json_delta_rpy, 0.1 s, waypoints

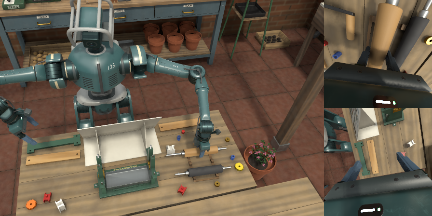R 379 -325 314, 0 43 -90, 100 -1 0, 101. L 482 467 75, -1 0 -100, 100 -7 -1, 43. Base. Camera 1301 -16 1372, -66 20 -73, 24 97 5

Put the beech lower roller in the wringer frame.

{"right": {"position": {"x": 0.1, "y": -0.2, "z": 0.5}, "rotation": {"roll": -0.2, "pitch": 0.1, "yaw": 0.0}}, "left": {"position": {"x": -20.7, "y": -68.6, "z": 82.6}, "rotation": {"roll": -0.5, "pitch": -0.4, "yaw": 0.3}, "grip": 0.30}, "base": {"forward": 0.0, "left": 0.2, "turn_left": 0.0}}
